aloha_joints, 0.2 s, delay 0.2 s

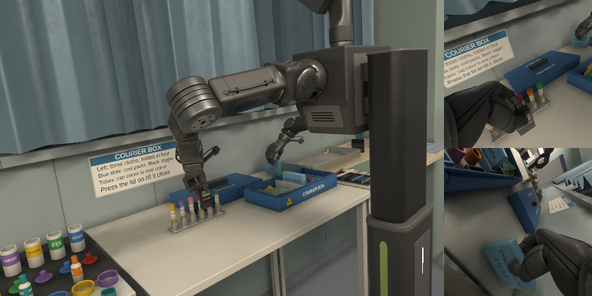R joints 53 40 -60 46 109 -59 -111, 615 -312 68, 36 -1 -93, 4 100 0, 14, tips 14 28 103, 16 56 105, 3 55 104, -10 53 102, -24 53 92. L joints 16 88 -50 120 69 -19 35, 402 295 136, -6 -38 -92, -99 17 -1, 11, tips 13 -27 105, 18 -51 105, 3 -51 105, -11 -50 102, -23 -47 92. Torso joints 807. Base. Camera -464 921 473, 76 -63 -19, -65 -75 -10
[0.278, 1.538, -0.877, 2.096, 1.200, -0.333, 0.610, 0.14, 0.013, -0.027, 0.105, 0.018, -0.051, 0.105, 0.003, -0.051, 0.105, -0.011, -0.050, 0.102, -0.023, -0.047, 0.092, 0.926, 0.699, -1.039, 0.802, 1.909, -1.030, -1.935, 0.17, 0.014, 0.028, 0.103, 0.016, 0.056, 0.105, 0.003, 0.055, 0.104, -0.010, 0.053, 0.102, -0.024, 0.053, 0.092, 0.807, 0.000, 0.000, 0.000]

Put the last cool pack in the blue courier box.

[0.278, 1.540, -0.877, 2.098, 1.198, -0.331, 0.611, 0.00, 0.013, -0.044, 0.099, 0.018, -0.040, 0.102, 0.003, -0.047, 0.103, -0.011, -0.046, 0.101, -0.023, -0.047, 0.092, 0.861, 0.910, -1.040, 1.203, 1.874, -0.964, -1.718, 0.00, 0.014, 0.054, 0.091, 0.017, 0.039, 0.099, 0.004, 0.048, 0.101, -0.010, 0.049, 0.100, -0.024, 0.053, 0.092, 0.808, 0.000, 0.000, 0.000]
